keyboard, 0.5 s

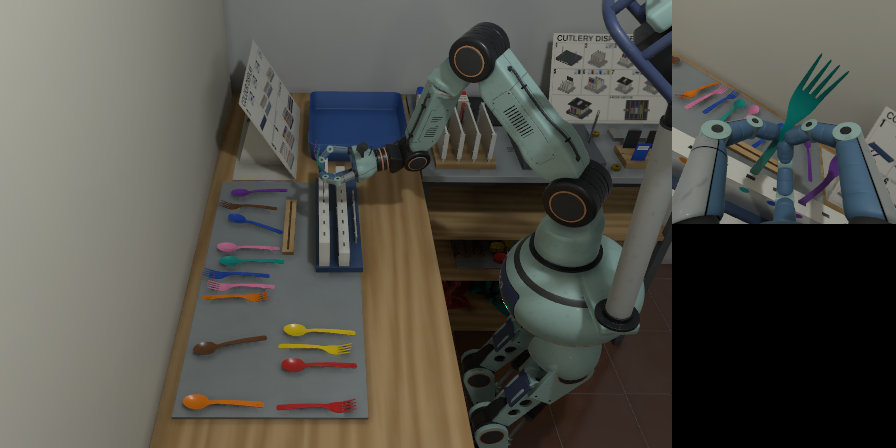R -28 926 1290, -98 15 -16, -16 2 99, 6, tips 0 -14 132, 7 6 129, -7 6 130. Base. Camera 1973, 1 65 76, 100 -2 0

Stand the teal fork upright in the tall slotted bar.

> d1 f9 x6
